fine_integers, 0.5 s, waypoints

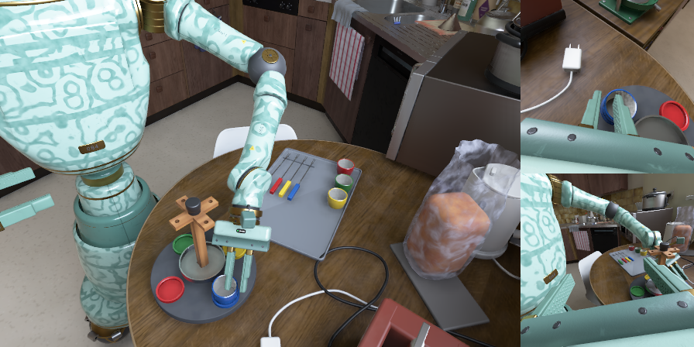R 376 -107 262, -22 97 -7, 97 22 11, 110. L 611 157 63, 55 -48 -68, -66 -75 0, 20. Base. Camera 938 8 648, -65 41 -64, 52 85 1
37561,-10682,26235,-10233,-14360,-10996,11000,61102,15738,6311,24835,-9310,10830,1997,0,0,0

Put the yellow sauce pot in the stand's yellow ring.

37573,-10699,26232,-10232,-14364,-10999,11000,62766,18878,8657,24977,-9071,10900,1997,1,0,0
